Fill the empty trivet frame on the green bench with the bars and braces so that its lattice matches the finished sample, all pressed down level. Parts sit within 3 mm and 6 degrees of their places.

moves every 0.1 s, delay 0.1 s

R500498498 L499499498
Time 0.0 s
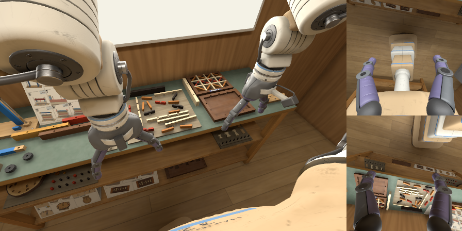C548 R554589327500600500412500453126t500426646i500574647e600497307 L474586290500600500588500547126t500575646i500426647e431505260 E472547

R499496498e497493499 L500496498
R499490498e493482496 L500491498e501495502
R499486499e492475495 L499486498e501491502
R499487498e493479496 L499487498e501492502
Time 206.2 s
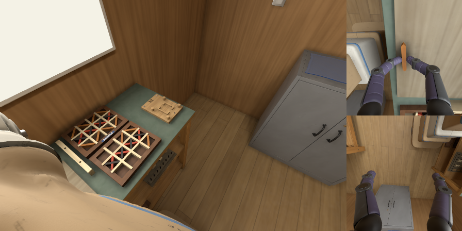C549 R613588234500600500414500552126t500426646i500574647e616491185 L408666245500600500414500551008t500512646i500488647e378572284 E531549

Lt500490495i500516492
Lt500479488i500532481
L500496499t500471482i500542470
L500492500i500541471
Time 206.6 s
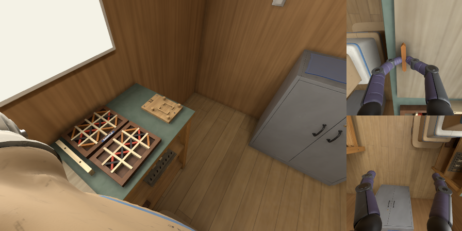C549 R613588234500600500414500552126t500426646i500574647e616491185 L408666245500600500414500551004t500510645i500489646e378571284 E531549

L500487501
L502484503
L505485508500502500500
L509489515500504499500
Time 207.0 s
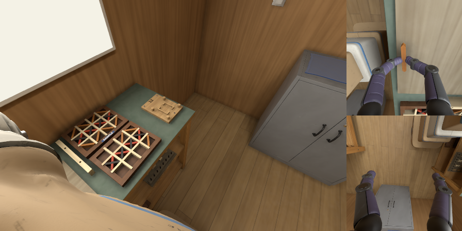C549 R613588234500600500414500552126t500426646i500574647e616491185 L408660246500600500414500551003t500509645i500490646e377568285 E531549

L514493526501507499500
L519496534501509499500
L523498539501510498500
L525499543501511498500
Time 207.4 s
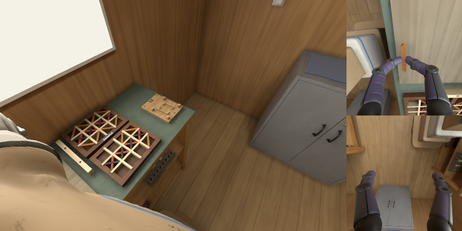C549 R613588234500600500414500552126t500426646i500574647e616491185 L415658258501600501420501560003t500509645i500490646e378563294 E531549

L525499543500511498500
L525498542500511498500
L524498542500512498500
L522499543500512499500
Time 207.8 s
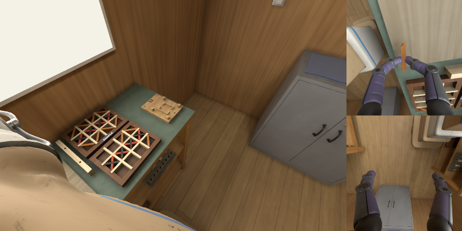C549 R613588234500600500414500552126t500426646i500574647e616491185 L427658278505600502432502573003t500509645i500490646e381555304 E531549

L521499543500511499500
L522499543499511499500
L523499543499511499500
L523499543500511500500e519511519
